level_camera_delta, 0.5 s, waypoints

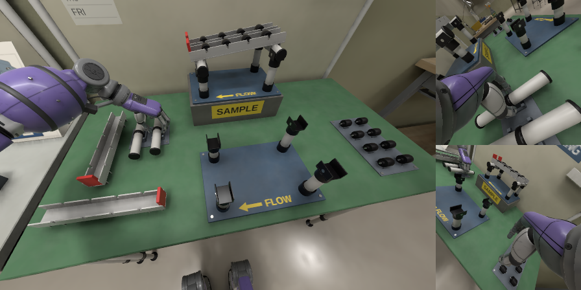R 450 180 173, 0 100 0, -48 0 88, 28, tips 15 17 124, 15 76 126, 6 43 74, -10 40 66. L -220 382 366, 0 100 0, -98 0 -17, 27, tips 15 -24 124, 23 -67 125, 6 -66 125, -10 -40 59. Base. Head -11 52. Camera 1277, 0 79 61, 100 0 0

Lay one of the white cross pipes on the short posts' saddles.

R500500500500500500499t500501500i500500500m500500500r500500500 L560439451500500500484t501486496i500506498m500508497r500498497 E500500
